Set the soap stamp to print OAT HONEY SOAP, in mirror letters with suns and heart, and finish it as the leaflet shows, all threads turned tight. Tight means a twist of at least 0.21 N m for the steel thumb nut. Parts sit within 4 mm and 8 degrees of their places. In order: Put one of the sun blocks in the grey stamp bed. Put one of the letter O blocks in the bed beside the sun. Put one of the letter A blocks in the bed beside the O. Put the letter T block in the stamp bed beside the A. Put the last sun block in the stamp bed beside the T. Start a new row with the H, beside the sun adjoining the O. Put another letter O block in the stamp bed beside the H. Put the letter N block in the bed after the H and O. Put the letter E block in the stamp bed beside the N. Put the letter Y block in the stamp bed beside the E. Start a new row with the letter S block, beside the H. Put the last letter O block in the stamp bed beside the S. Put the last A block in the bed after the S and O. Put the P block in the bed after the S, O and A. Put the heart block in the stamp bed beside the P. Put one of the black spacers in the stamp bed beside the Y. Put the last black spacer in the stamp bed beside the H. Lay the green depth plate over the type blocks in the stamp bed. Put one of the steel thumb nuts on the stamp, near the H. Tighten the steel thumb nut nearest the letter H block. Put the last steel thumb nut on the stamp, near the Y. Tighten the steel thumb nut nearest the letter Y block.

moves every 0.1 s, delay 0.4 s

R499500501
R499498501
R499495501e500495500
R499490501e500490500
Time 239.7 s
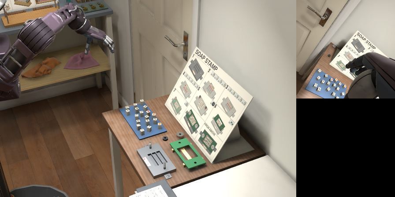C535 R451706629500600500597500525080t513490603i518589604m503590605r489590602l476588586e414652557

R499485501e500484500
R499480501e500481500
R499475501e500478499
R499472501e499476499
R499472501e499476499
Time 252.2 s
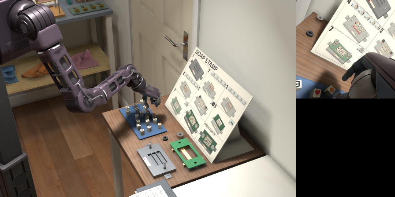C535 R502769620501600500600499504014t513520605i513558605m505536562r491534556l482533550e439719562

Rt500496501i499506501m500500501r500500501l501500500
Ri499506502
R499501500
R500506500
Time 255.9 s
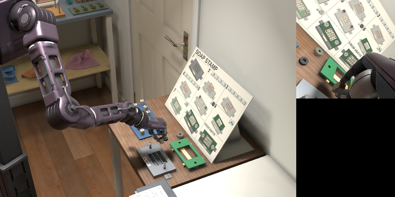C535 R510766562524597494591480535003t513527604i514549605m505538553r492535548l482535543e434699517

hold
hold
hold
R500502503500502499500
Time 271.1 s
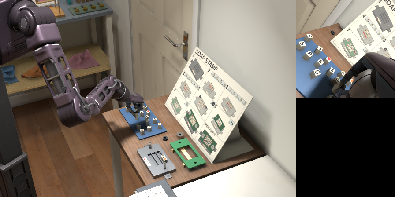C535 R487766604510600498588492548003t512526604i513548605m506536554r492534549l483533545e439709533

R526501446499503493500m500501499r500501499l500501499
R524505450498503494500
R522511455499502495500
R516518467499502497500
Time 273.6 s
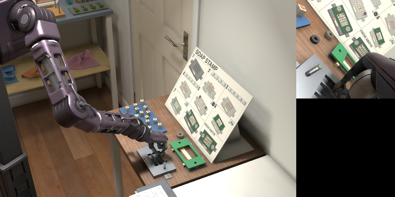C535 R509778558519598489591487540004t513527604i513549605m506538552r492536547l482535543e439697519

Rt500499500i500499500
Rt500498500i500502500
Rt500496500i500504500
hold
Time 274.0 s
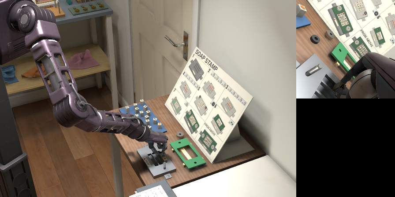C535 R509778558519598489591487540004t513527604i513549605m506538552r492536547l482535543e440697518

Rt500498500i499504500m500500501
Rt500501500i499504500m500500502r500500501l500500502
Rt500501501m500499505r500498505l500499503
R500494501t500500501m500497505r500499504l500498505
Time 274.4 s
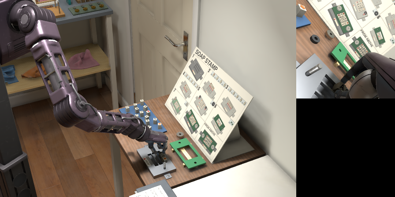C535 R509778558519598489591487540008t513524604i513551605m506538552r492536547l482535543e440697518

R500483501m499499505
R498476509500497501500m499501503r500500502l500500503
R493475523501492503500m499501503l501500501
R489481538501486506500m500500502r500500502l501500501
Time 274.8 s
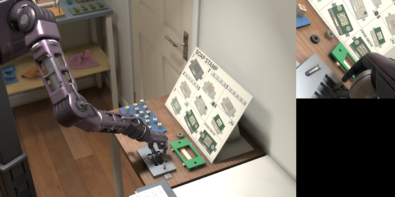C535 R509778558519598489591487540011t513523604i512556605m506537556r492535550l482534545e440697518

R486490549501481508500m500500502r500500502l501500501
R486497554502477509500m500500502l500500501
R485499557503475510500l500500501
R485501554503476509500r500500501
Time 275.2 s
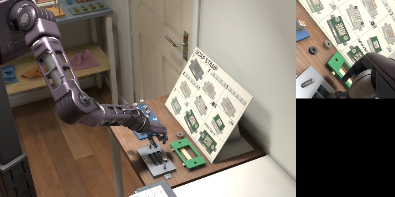C535 R508769564517598491588489546011t513522605i512556605m505537560r492534553l482533549e443691515

R486505550503479507500
R489511539503484505500r500499501
R493518525502490503500
R496517512
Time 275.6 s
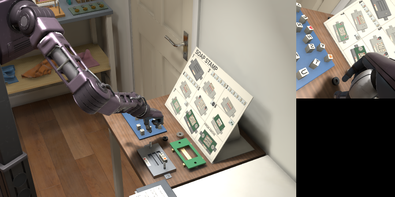C535 R502768585507600497571497570011t513522605i512556605m505537562r492534554l482533550e457686520

R498510504501498501500
R499502501
hold
hold
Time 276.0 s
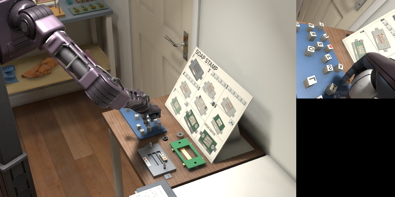C535 R499774599501600501556499583011t513522605i512556605m505537562r492534555l482533550e464687530

R499505501
R499511500500499500500
R499511500
R499507501
hold
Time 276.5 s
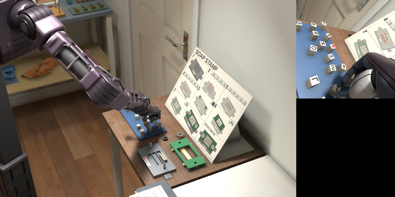C535 R499775599501600502555498583011t513522605i512556605m505537562r492534555l482533550e464689532

hold
hold
hold
Rt500506500i501495500
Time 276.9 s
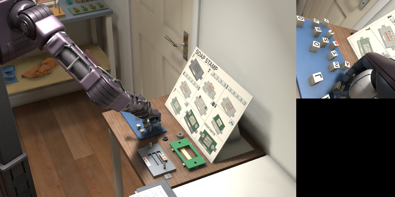C535 R499779599501600502555498584011t513522605i512556605m505537562r492534555l482533550e464691534

hold
Rt500506500i501495500
Rt500506500i500495500
Rt500502499i500498499
Rt500506498i500494498m500500499r500500499
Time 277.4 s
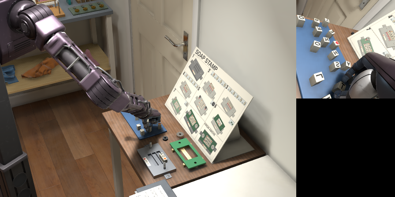C535 R498779599501600502555498584008t513525605i513554606m505537562r492534555l482533550e464691534

Rt501511496i502490496m500500497r500500498l500500498
Rt501513496i502488496r500500497l501500498
R499494501m500500497
R499483501m500500497r500500498l501500498
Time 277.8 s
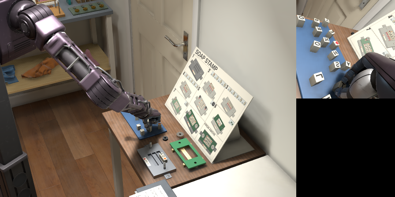C535 R498779599501600502555498584003t513528605i513552606m505537562r492534555l482533550e464691534

R500474494499502499500r500500498
R502468484499507496500m500500497r500500498l500500498
R505472471499514494500
R508482458499520491500m500500498r500500498l500500498
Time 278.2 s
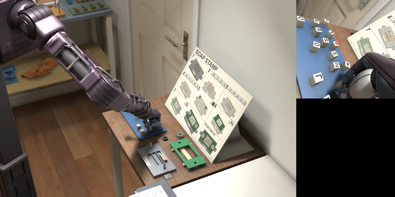C535 R498778599501600502555498584002t512529605i513551605m505537559r492534553l483533548e464691534

R510493450500524488500m500500498r500500498
R511499445500526486500
R512505446500525487500t502512496m500500498r500501498l500501499
R511512450501521489500
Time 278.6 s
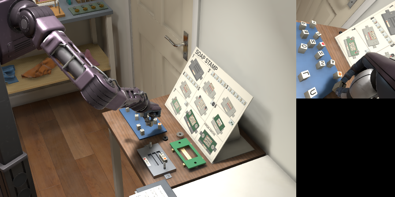C535 R500767591506600500565496576002t512529605i513551605m505537556r492533551l482533546e462685525

R508520463501515492500
R503526480500509495500e475525511
R500523494m500501499r499501499l500501499
hold
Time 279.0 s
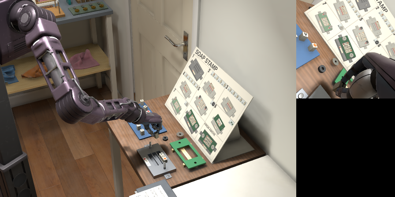C535 R505766570522597496584483551002t513529605i513551605m505537554r492534548l482534544e444690515

hold
R499500501
R499500501500501500500
hold
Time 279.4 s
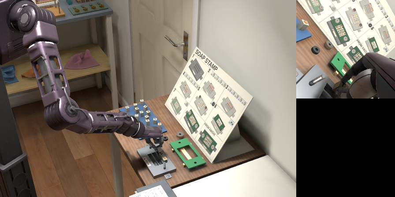C535 R506775562527596494588478542002t513529604i513551605m505538553r492535547l482535543e433699518

hold
hold
hold
R501502499
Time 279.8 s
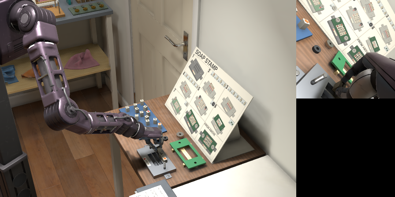C535 R506775562527596493588478541002t513529604i513551605m505538552r491535547l482535543e432700518

R503505497500499500500
R503505497
R501504499
R498502500
R496501500
R498502502498501505500
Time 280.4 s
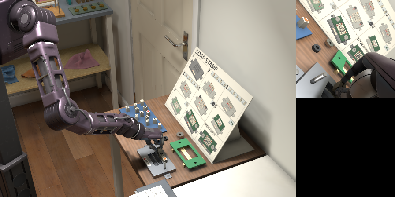C535 R507776561527596493588478541002t513529604i513551605m505538552r491535547l482535543e432701519

R502503503496501509500
R503503502496501507500
hold
R499499501499500501500
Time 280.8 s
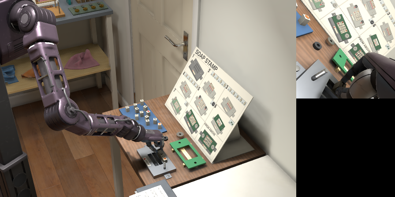C535 R507777561527596494588478542002t513529604i513551605m505538552r491535547l482535543e432701519

hold
hold
hold
hold
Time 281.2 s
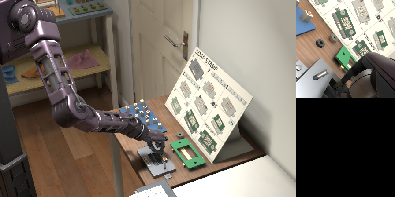C535 R507779561519598490590487541002t513529604i513551605m505538552r491535547l482535543e439698519

Rt500509497i501491497r500501500
Rt500503499i500497499
Rt500499500i500501500r500499500
Rt500497500i500503500r500499500
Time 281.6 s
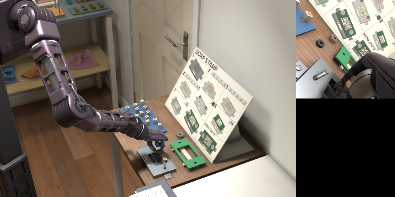C535 R507778561519598489590487542002t513529604i513551605m505538552r491535547l482535543e439698519

Rt500495500i500505500
hold
Rt500496500i500501500m500499502r500500501l500500501
Rm500499506r500499503l500499503
